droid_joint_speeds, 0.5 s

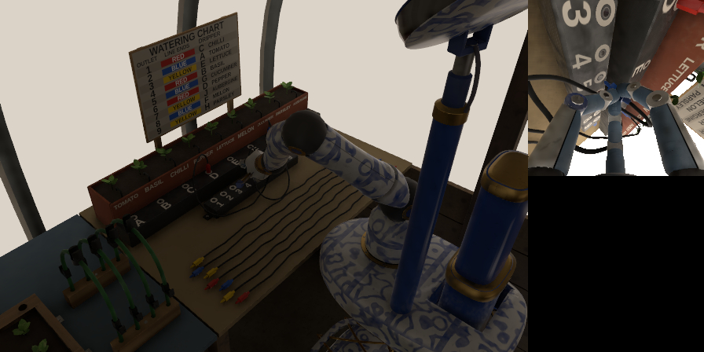R joints -59 45 -54 127 11 -14 42, 587 2 81, 70 -33 -63, 55 -30 78, 1, tips 0 -3 144, 11 3 146, -10 4 147. Torso joints 489. Base. Camera -322 887 1037, 55 -57 -62, -73 -68 -1

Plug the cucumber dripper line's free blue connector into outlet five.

[0.15, 0.01, 0.16, 0.04, -0.02, -0.19, 0.07, 0.96, 0.000, 0.000, 0.000, 0.000, 0.000, 0.000, 0.000, 0.000, 0.000, 0.000, 0.000, 0.000, 0.000]
